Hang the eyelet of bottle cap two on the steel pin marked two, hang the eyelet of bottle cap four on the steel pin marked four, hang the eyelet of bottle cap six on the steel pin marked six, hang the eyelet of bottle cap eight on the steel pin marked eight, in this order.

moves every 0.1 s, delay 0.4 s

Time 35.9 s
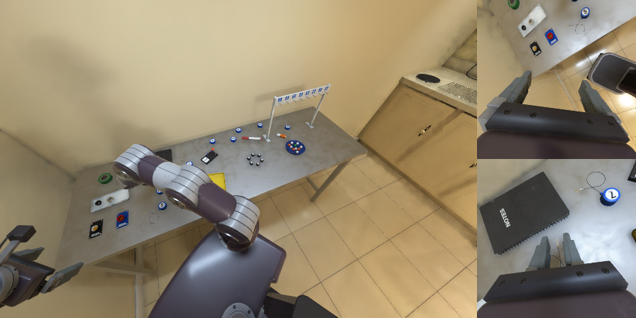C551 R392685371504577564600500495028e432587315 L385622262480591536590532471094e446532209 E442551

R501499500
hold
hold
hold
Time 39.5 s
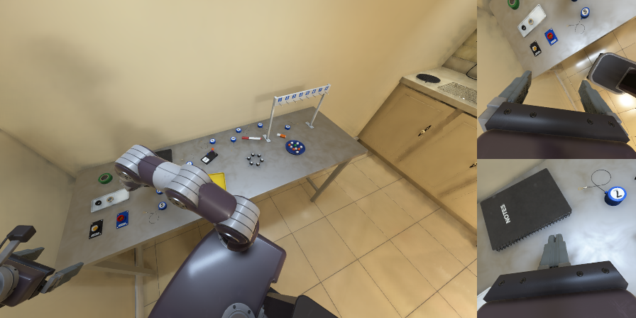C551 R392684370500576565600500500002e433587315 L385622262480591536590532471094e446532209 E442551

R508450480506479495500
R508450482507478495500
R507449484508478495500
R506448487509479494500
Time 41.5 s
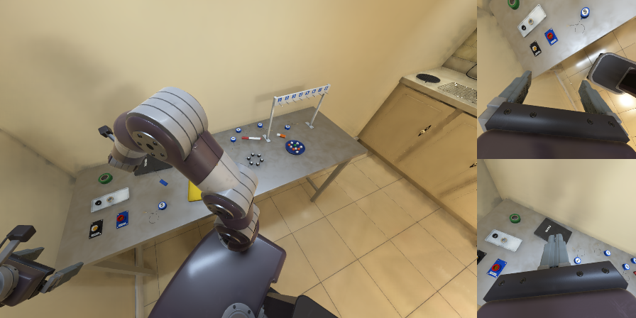C551 R398615354451557566559465573002e476538295 L384622262480591536590532471094e445532209 E442551

hold
B498497499
B494491498
B489483496
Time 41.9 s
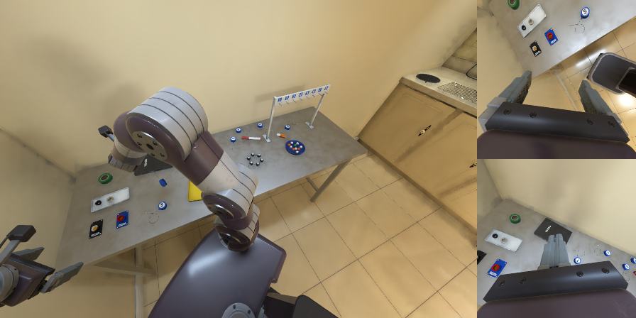C551 R398615354451557566559465573002e476538295 L384622262480591536590532471094e445532209 E442551

B484475494
B479468492
B475461490
B471455489
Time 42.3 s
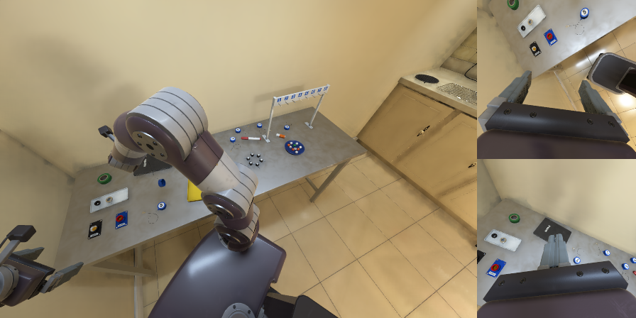C551 R399615354452557566559465573002e477538296 L385623262480591536591531471094e446532210 E442551

B468450487
B466447486
B464444486
B462441486
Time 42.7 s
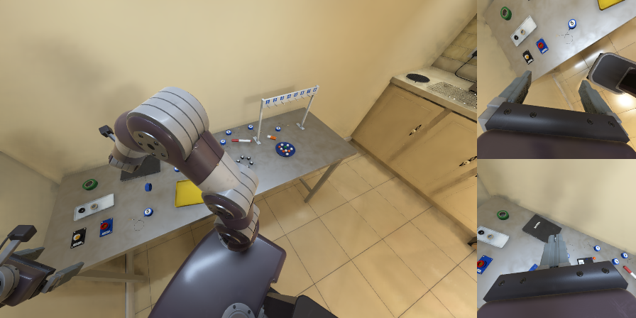C551 R399615354452557566559465573002e477538296 L385622262480591536590532471094e446532209 E442551

B461440485
B461441485
B462442485
B464444486
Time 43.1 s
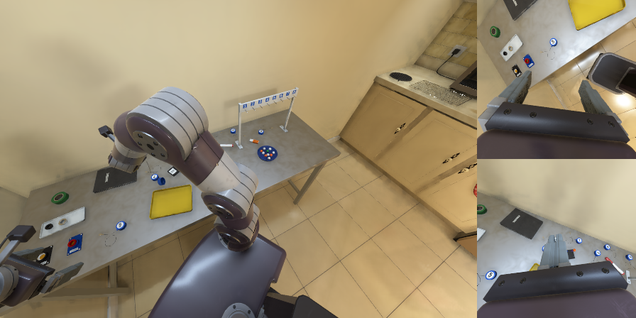C551 R399615354451557566559465573002e477538295 L385622262480591536590532471094e446532209 E442551

B466448487
B469452488
R500499498500500500500 B472457489
B476463491
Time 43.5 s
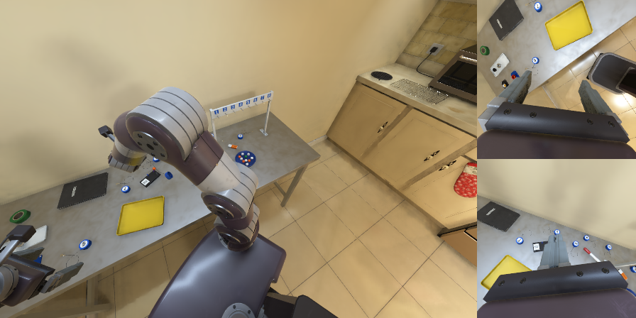C551 R398615354451557566559466573002e479538297 L384622262479591536590532471094e448532210 E442551

B481470492
B486478494
B490486496
B495493498
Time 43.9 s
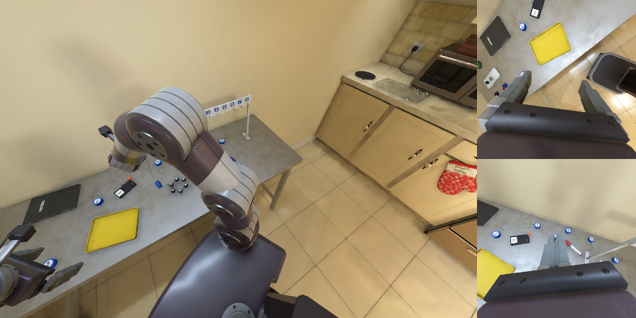C551 R398615354451557566559466573002e475538295 L384622262479591536590532471094e444532209 E442551

hold
hold
R499500500
hold
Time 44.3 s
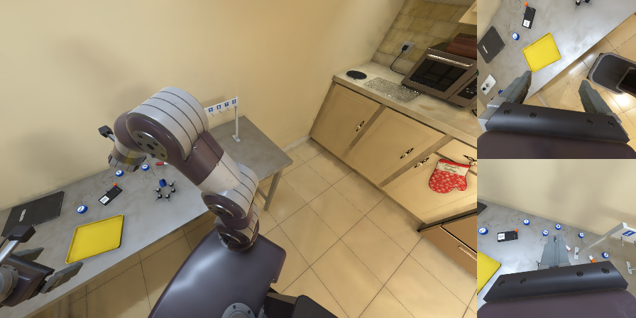C551 R398615353451557566559466573002e475538294 L384622262479591536590532471094e444532208 E442551

hold
hold
hold
hold
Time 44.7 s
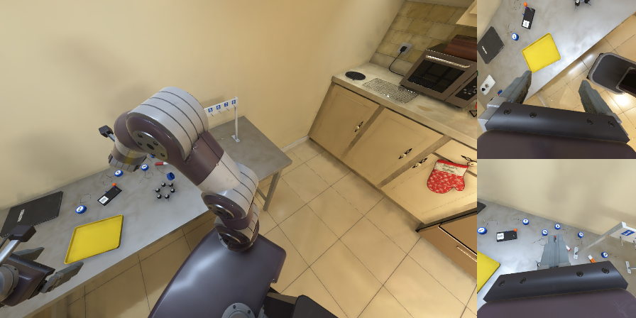C551 R399615354451557566559466573002e477538296 L385622262480591536590532471094e445532209 E442551

hold
hold
hold
hold
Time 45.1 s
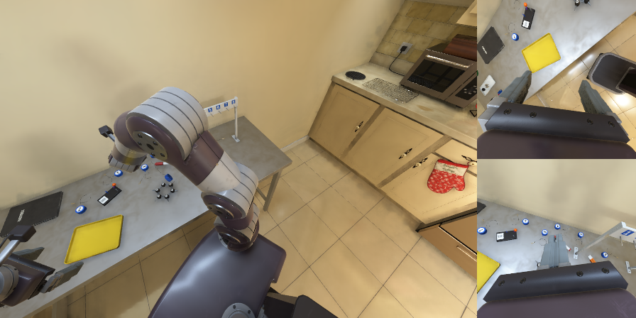C551 R398615354451557566559466573002e476538295 L384622262480591536590532471094e445532209 E442551

hold
hold
hold
hold
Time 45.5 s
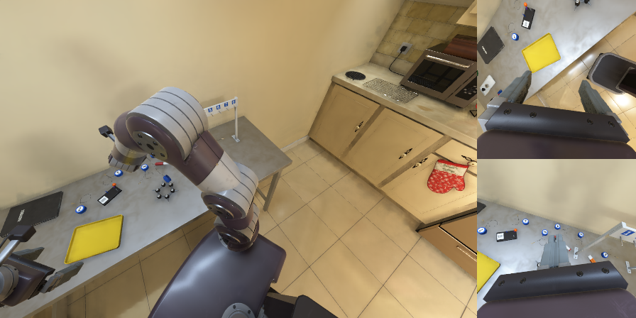C551 R398615354451557566559466573002e476538295 L384622262480591536590532471094e445532209 E442551

hold
hold
hold
hold
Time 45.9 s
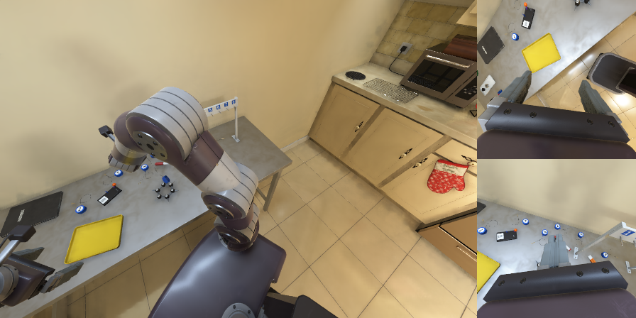C551 R398615354451557566559466573002e476538295 L384622262480591536590532471094e445532209 E442551

hold
hold
hold
hold
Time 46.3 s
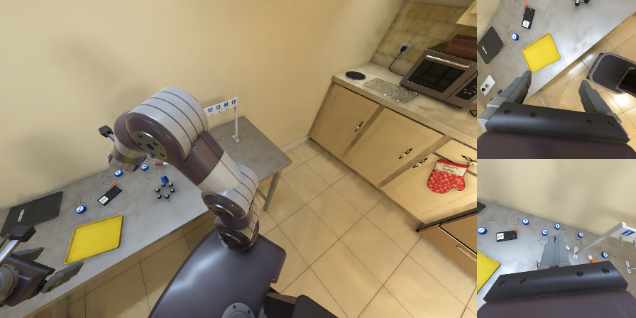C551 R398615354451557566559466573002e476538295 L384622262480591536590532471094e445532209 E442551

hold
hold
hold
hold
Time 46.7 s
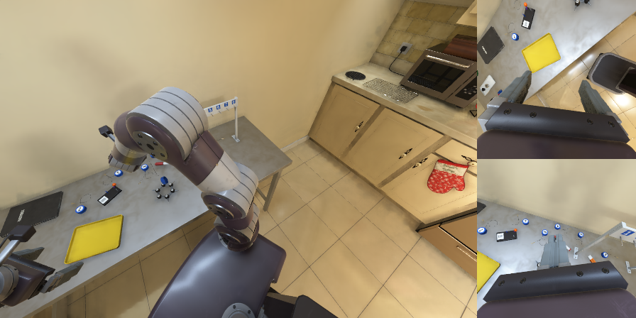C551 R398615354451557566559466573002e476538295 L384622262480591536590532471094e445532209 E442551

hold
hold
hold
hold
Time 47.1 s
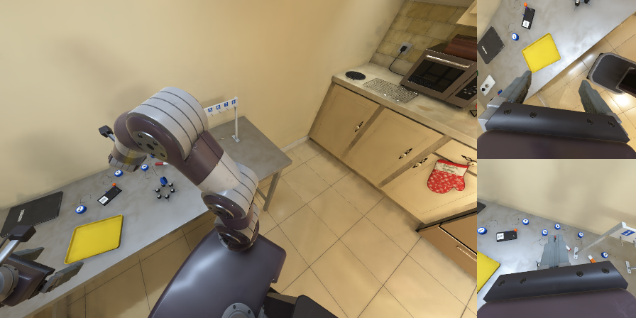C551 R398615354451557566559466573002e476538295 L384622262480591536590532471094e445532209 E442551

hold
hold
hold
hold
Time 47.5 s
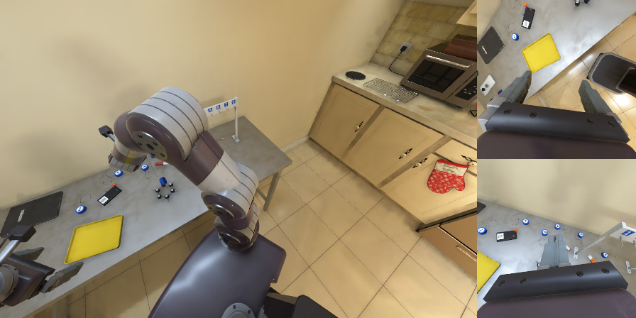C551 R398615354451557566559466573002e476538295 L384622262480591536590532471094e445532209 E442551

hold
hold
hold
R502502498498502501500
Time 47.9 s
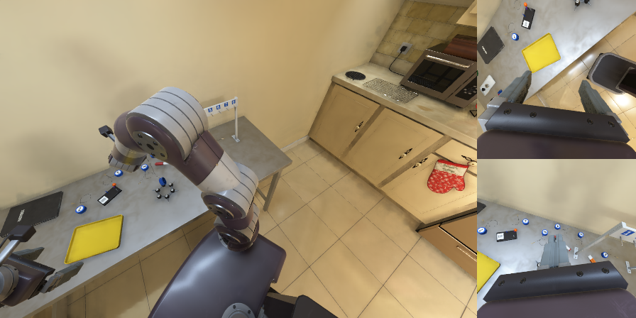C551 R398615354451557566559466573002e476538295 L384622262480591536590532471094e445532209 E442551

R505507496494505503500
R506513493489509505500
R504515488483512509500
R499513483477513514500e503504499 Le500499500
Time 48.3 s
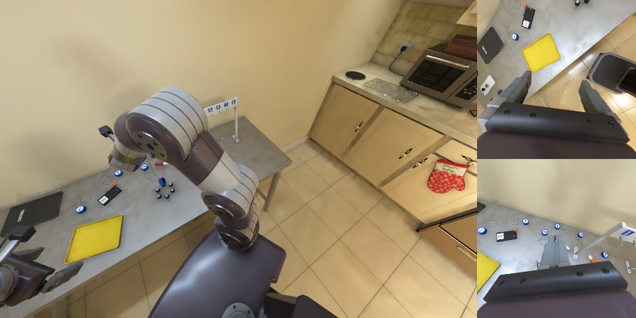C551 R398615354451557566559466573002e476538295 L384622262480591536590532471094e445532209 E442551

R493508481472514518500e507504499
R487501482470513522500e509505500 Le501501500
R484493486472512523500e509505501 Le500499500
R485489491476509521500e507503502
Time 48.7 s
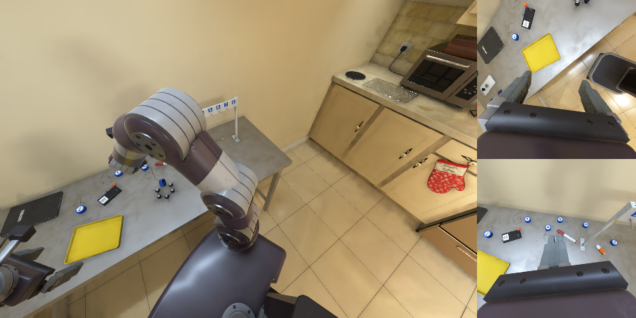C551 R400620351454563563570482569002e475538295 L384622262480591536590532471094e445532209 E442551

R487488496481507518500e505502502 Le500499500
R488488499485507516500
R489487501487507514500
R491487502488507513500e497492505
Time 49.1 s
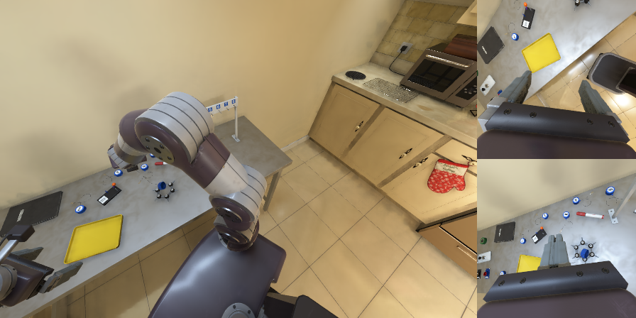C551 R395621344445571545580530551002e479540295 L384622262480591536590532471094e445531209 E442551

R491485504489508514500e496490505 Le499498501
R488475511485513521500e496491506 Le499500500
R487464522483520528500e499497504
R491463527486521527500e502500503
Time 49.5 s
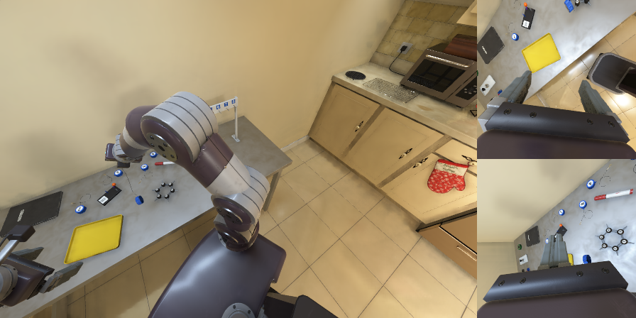C551 R389616343433565535574559531002e479540297 L384622262480591536590532471094e445531209 E442551

R498469526491518520500e502500501
R502476522495514513500e502499501
R504481518497512509500e501499500
R504486514498509507500
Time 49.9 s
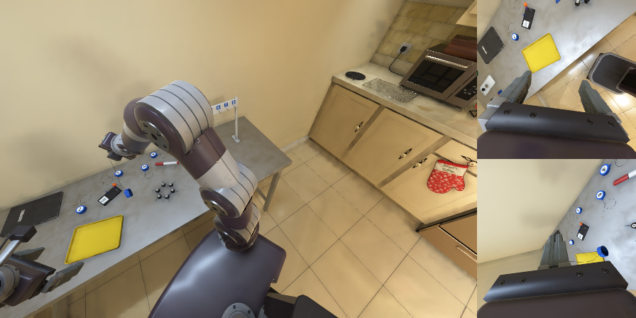C551 R384607348422551536556583503002e478537299 L384622262480591536590532471094e445532209 E442551

R504490510499507505500
R503495506500504503500
hold
hold
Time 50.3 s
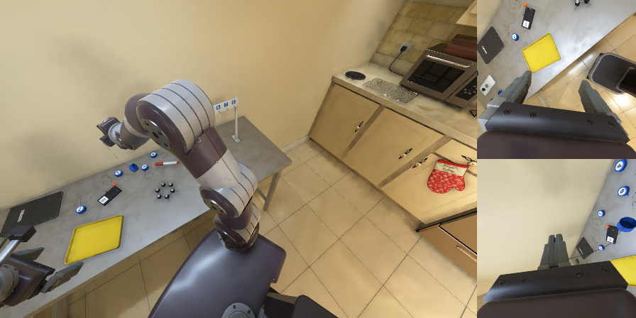C551 R383596358422538550535592484002e479537299 L384622262480591536590532471094e445532209 E442551

hold
hold
R504500500500501501500
R507501501500503501500
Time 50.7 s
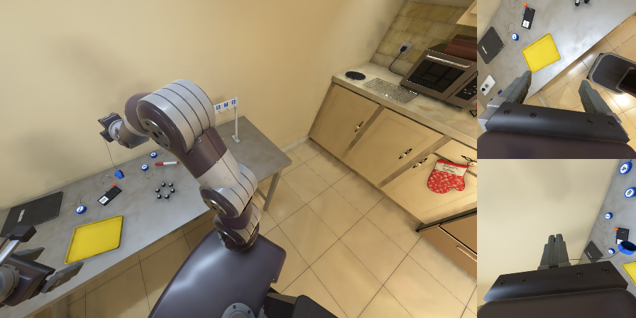C551 R384594361424535554529594481002e479537299 L384622262480591536590532471094e445532209 E442551

R512503502500504502500
R516505504501506503500
R522507506501509503500
R526509507502511503500
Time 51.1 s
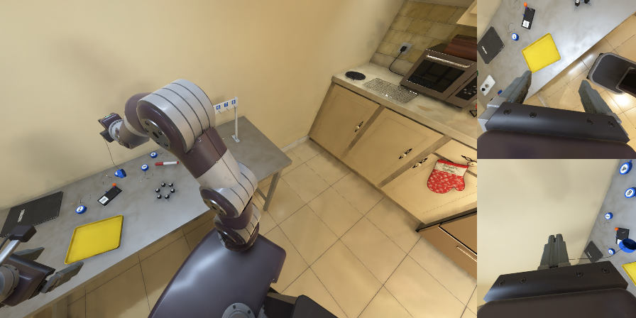C551 R385594361424534555528594481002e479537299 L384622262480591536590532471094e445532209 E442551

R532511509504514503500
R537514512505516503500
R543516514506519502500
R547518515508521501500
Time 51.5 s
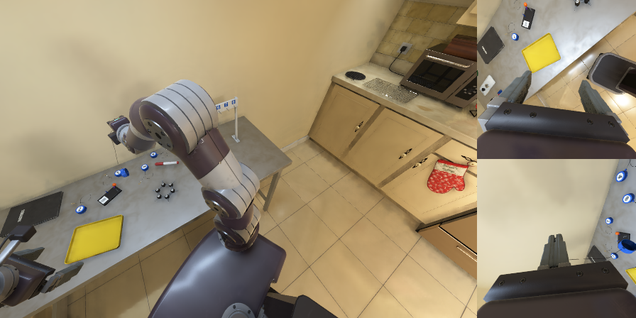C551 R391596363428531562523595479002e480537298 L384622262480591536590532471094e445532209 E442551

R549519516510523499500
R550520516511525498500
R547520517512525496500
R543520518513525495500
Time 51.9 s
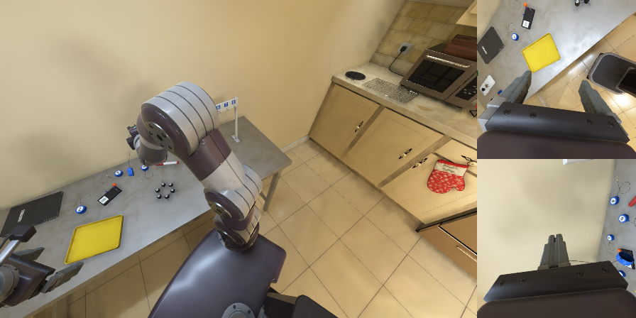C551 R406602368442524578515597481002e480538298 L384622262480591536590532471094e445532209 E442551

R537519519513524496500
R531518519513522496500
R525516518512519496500
R520514516510516497500
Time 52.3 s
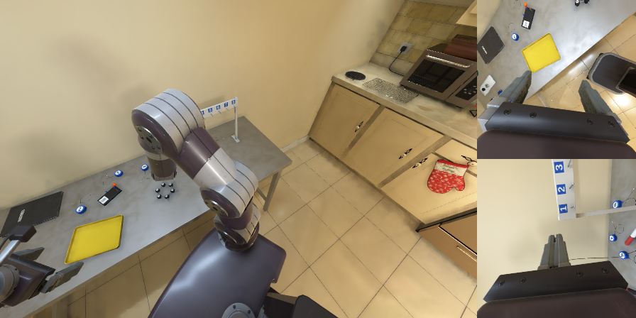C551 R426610375471512595513599492002e471543303 L384622262479591536590532471094e445532209 E442551

R514512514508513498500
R510510512507511498500
R504508511506508499500
R501506510505506500500
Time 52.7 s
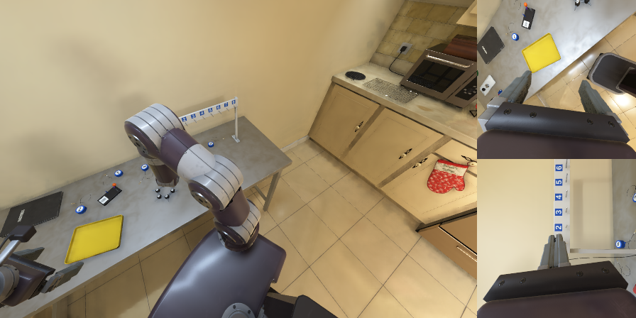C551 R440618383502495600519598505002e458556313 L384622262479591536590532471094e445532209 E442551

R499504507503503501500
R498502505502501502500
hold
hold
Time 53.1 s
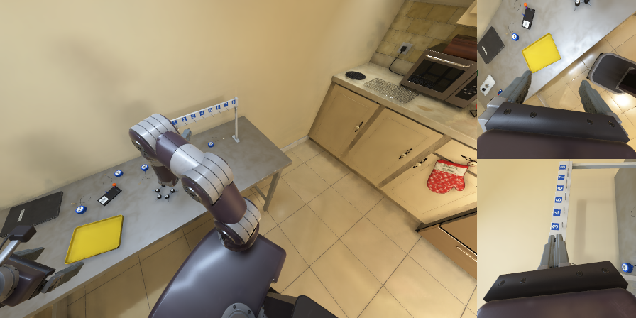C551 R443622389518484597523597512002e451567320 L385622262479591536590532471094e445532209 E442551

hold
hold
hold
hold
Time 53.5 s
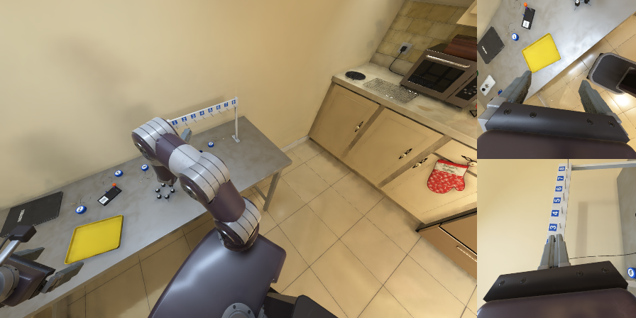C551 R443624392521481596522597514002e449571322 L385622262480591536590532471094e445532209 E442551

R500499500
R500499501
R499498503
R499498504
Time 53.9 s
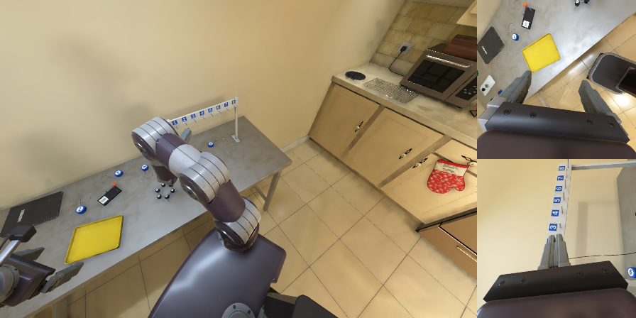C551 R443624392521481596522597514002e449570322 L385622262480591536590532471094e445532209 E442551

R499499504
R499499504
R498498504
R498499504
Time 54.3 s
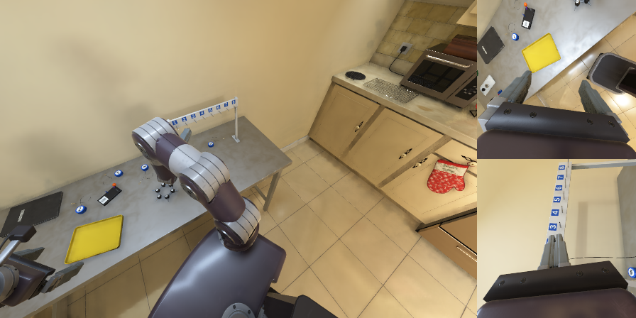C551 R442624392521481596522597514002e449571322 L385622262480591536590532471094e445532209 E442551

R498499504
R498499504
R498499502
R499499500
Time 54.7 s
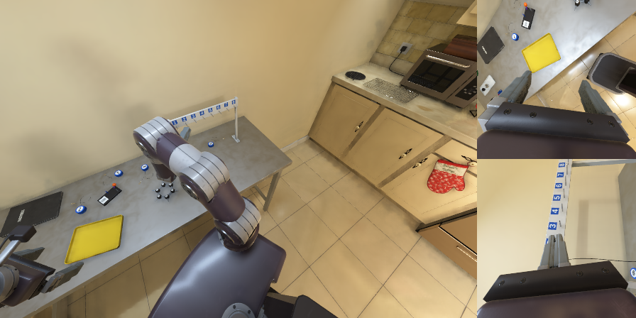C551 R441624395521481596522597514002e450571323 L385622262480591536590532471094e445532209 E442551

R499499499
R499499498
hold
R501499499
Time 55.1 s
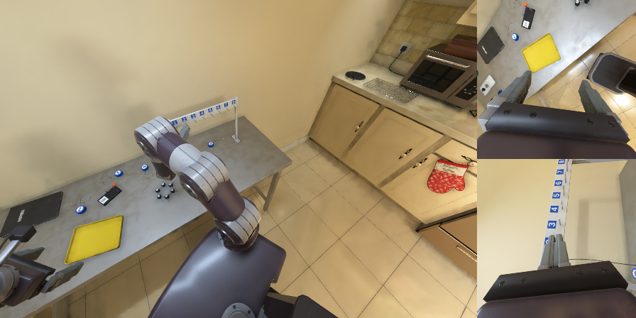C551 R440624396521481596522597514002e449572324 L385622262480591536590532471094e445532209 E442551

hold
hold
hold
hold
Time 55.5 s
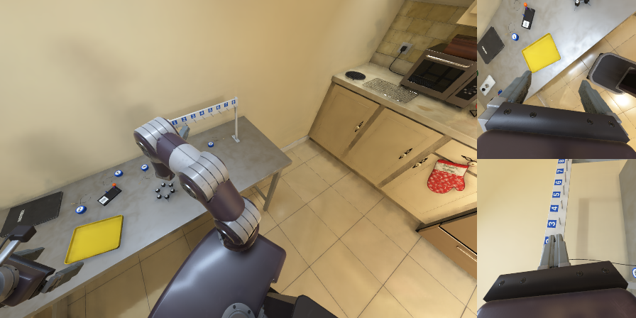C551 R440624396521481596522597514002e449572324 L384622262480591536590532471094e445532209 E442551

hold
hold
hold
hold
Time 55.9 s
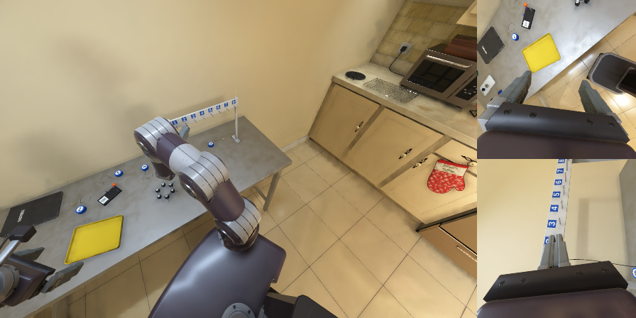C551 R440624396521481596522597514002e449572324 L385622262480591536590532471094e445532209 E442551

hold
hold
hold
hold
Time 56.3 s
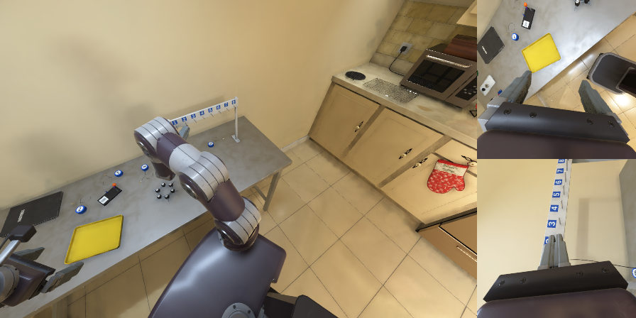C551 R440624396521481596522597514002e449572324 L385622262480591536590532471094e445532209 E442551

hold
hold
hold
hold
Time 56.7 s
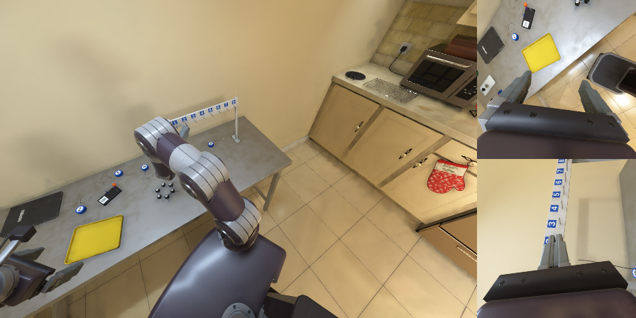C551 R440624396521481596522597514002e449572324 L385622262480591536590532471094e445532209 E442551

hold
hold
hold
hold
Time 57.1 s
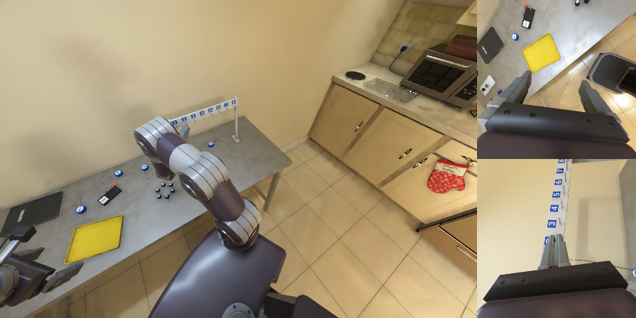C551 R440624396521481596522597514002e449572324 L385622262480591536590532471094e445532209 E442551

hold
hold
hold
hold
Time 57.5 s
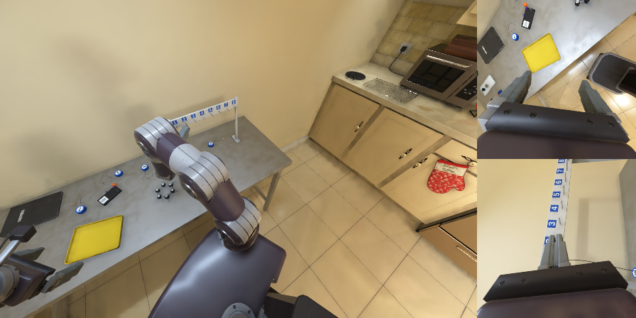C551 R440624396521481596522597514002e449572324 L385622262480591536590532471094e445532209 E442551

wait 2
R500499500
R500499501
R500499502
R500499501
R500499501
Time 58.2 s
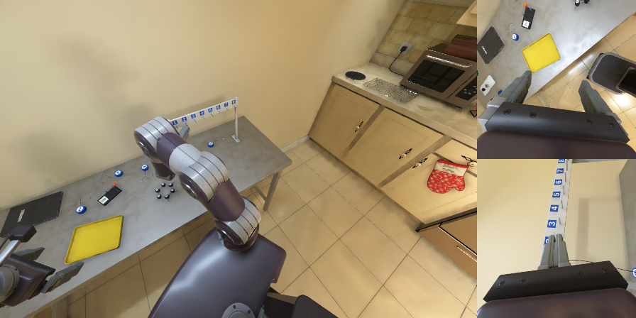C551 R440624396521481596522597514002e449572324 L385622262480591536590532471094e445532209 E442551

R500499501
R500499501500500500514
R501499500
R503499500
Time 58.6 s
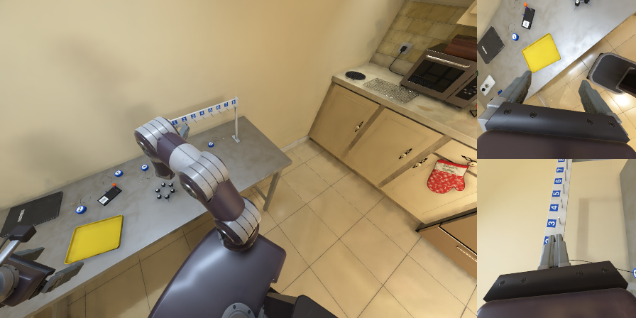C551 R439624397521481596522597514002e449572324 L385622262480591536590532471094e445532209 E442551

R504498500
R504498500
R506497501
R508497501
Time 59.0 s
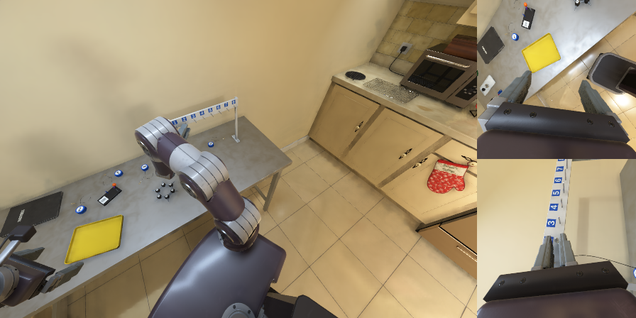C551 R439624398521481596522597514016e449572325 L385622262480591536590532471094e445532209 E442551

R511497498
R513497492500500500515
R516497483
R517498476500500500516
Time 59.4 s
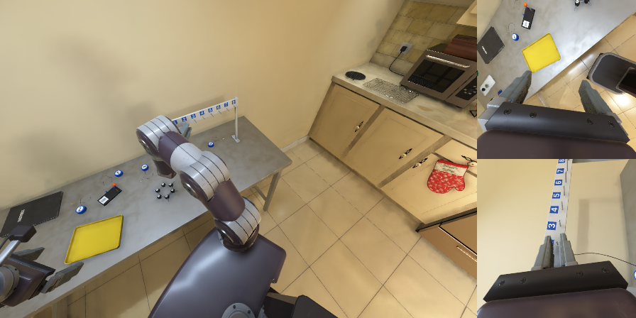C551 R441623399521481596522597514016e450571325 L385622262480591536590532471094e445532209 E442551

R516499473
R514500473
R510500479
R507500487
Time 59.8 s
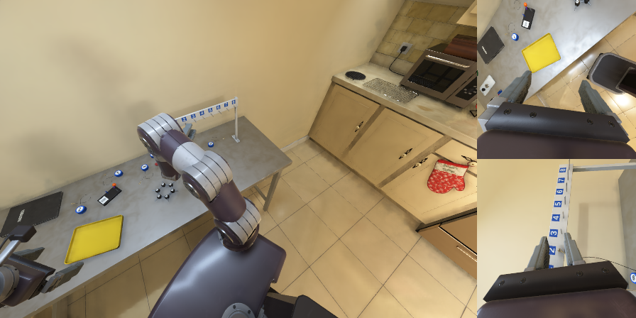C551 R447622394521482596522597514043e452569324 L385622262480591536590532471094e445532209 E442551

R504500494
hold
R501499499
hold
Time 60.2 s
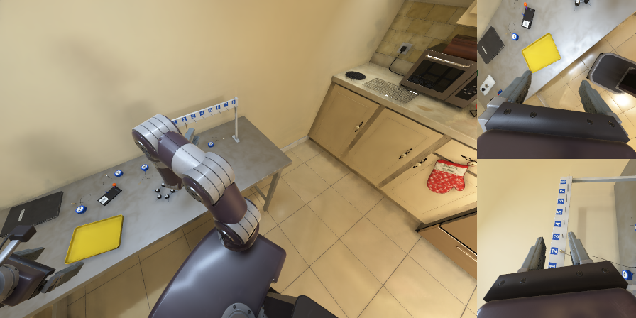C551 R452623385520482596522597514045e453567320 L384622262480591536590532471094e445532209 E442551

hold
hold
hold
hold
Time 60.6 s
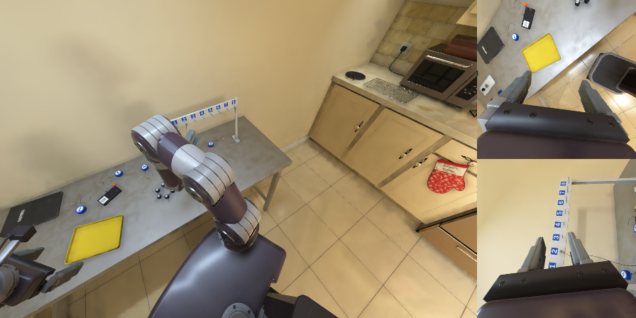C551 R452623384521481596522597514045e452567319 L384622262480591536590532471094e445532209 E442551

hold
hold
hold
hold
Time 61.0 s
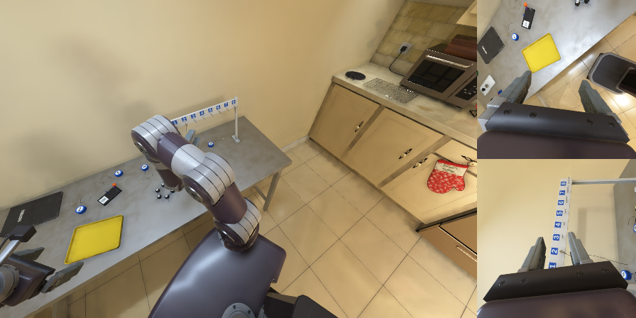C551 R452623384521481596522597514045e452567319 L384622262480591536590532471094e445532209 E442551

hold
hold
hold
hold
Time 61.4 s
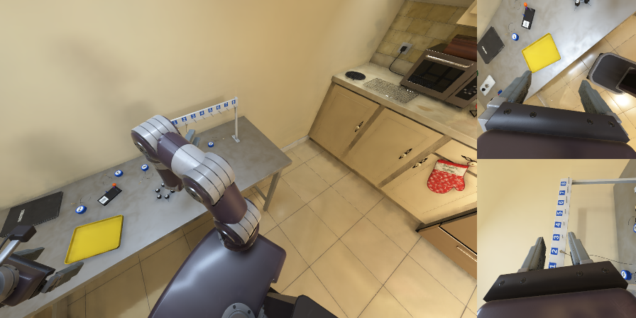C551 R452623384521481596522597514045e452567319 L384622262480591536590532471094e445532209 E442551

hold
hold
B500500498
B501498489
